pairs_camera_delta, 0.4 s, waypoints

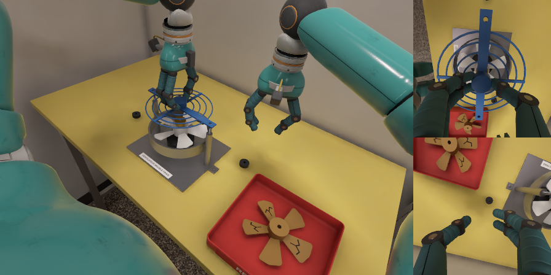R 142 -29 530, -7 73 68, -95 -26 18, 38, tips 0 -28 146, 12 27 146, -12 27 147. L -67 -94 562, -6 72 69, 62 -51 59, 26, tips 0 22 145, 12 -20 146, -12 -21 146. Base. Camera 488, 7 -73 -68

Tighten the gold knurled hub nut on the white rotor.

R: position x=-1 y=+0 z=+0 rotation rx=-0.1 ry=+0.1 rz=-0.1 thumb thumb_x=+0 thumb_y=+0 thumb_z=+0 index index_x=+0 index_y=+0 index_z=+0 middle middle_x=+0 middle_y=+0 middle_z=+0 | L: position x=+0 y=+3 z=+4 rotation rx=-0.1 ry=+0.2 rz=-0.2 grip=-15 thumb thumb_x=+0 thumb_y=-17 thumb_z=-6 index index_x=+0 index_y=+14 index_z=-5 middle middle_x=+0 middle_y=+16 middle_z=-5 | base forward=+0 left=+0 turn_left=+0.0
